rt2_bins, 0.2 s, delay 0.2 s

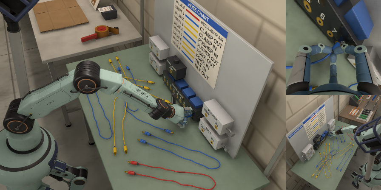R 720 135 44, 64 40 -66, 65 -74 18, 8, tips 0 -13 132, 9 5 130, -11 6 132. Base. Camera 484 -798 1105, 1 72 -70, 100 -2 0

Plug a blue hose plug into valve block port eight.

0 121 125 140 128 128 128 218 128 127 128 129 129 129 127 128 129 128 128 128
